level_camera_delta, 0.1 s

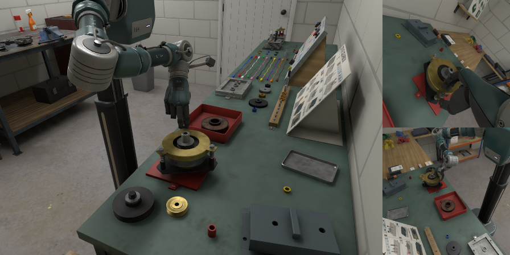R -32 406 728, 0 100 0, -3 0 -100, 25, tips 15 27 124, 24 66 126, 7 68 125, -10 40 66, -22 40 59. Base. Camera 534, -1 51 86, 100 2 0

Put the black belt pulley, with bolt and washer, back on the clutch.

R491473480500470500499t501500500i500500500m499499500r500500500l501499501 B500500500
